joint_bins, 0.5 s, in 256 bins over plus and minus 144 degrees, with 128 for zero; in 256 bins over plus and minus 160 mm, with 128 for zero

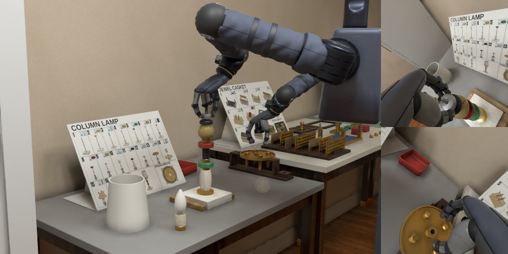R joints 82 71 -116 127 25 -59 91, 448 -296 134, 0 0 -100, 99 -16 0, 44, tips 15 17 125, 24 76 126, 6 76 125, -10 41 66, -21 39 59. L joints 111 25 -111 115 77 -98 138, 484 122 303, 0 -2 -100, -64 -77 1, 25, tips 14 -24 125, 24 -64 126, 7 -65 125, -10 -43 56, -22 -42 51. Torso joints 728. Base. Camera -208 1562 560, 45 -87 -19, -89 -46 0

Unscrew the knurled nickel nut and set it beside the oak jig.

128 128 128 128 128 128 128 118 128 128 128 128 128 128 128 128 128 128 128 128 128 128 128 132 119 120 113 151 126 150 27 129 128 128 128 128 128 128 128 128 128 128 128 128 128 128 128 128 128 128
